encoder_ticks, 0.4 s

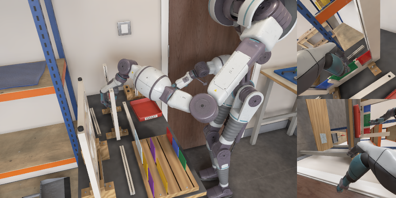R joints -38 6 -5 134 -28 -38 -25, 299 -269 -20, 37 -63 -69, 86 52 -1, 119, tips 21 -14 152, 30 130 154, 6 130 154. L joints 49 22 -50 93 19 -80 50, 739 32 100, -2 -3 -100, -100 -3 2, 0, tips 23 -51 153, 30 -70 151, 4 -68 154. Torso joints 568. Base. Camera 643 1110 774, -9 -85 -53, -99 13 -4
1610,2119,1994,3575,1729,1618,1760,119,21,-14,152,30,130,154,6,130,154,2602,2300,1483,3111,2268,1133,2617,0,23,-51,153,30,-70,151,4,-68,154,568,0,0,2048

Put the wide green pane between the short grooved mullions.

1610,2119,1994,3576,1729,1618,1760,119,21,-14,152,30,130,154,6,130,155,2602,2300,1483,3111,2268,1133,2617,17,26,-37,151,29,-79,150,5,-79,152,568,0,0,2048
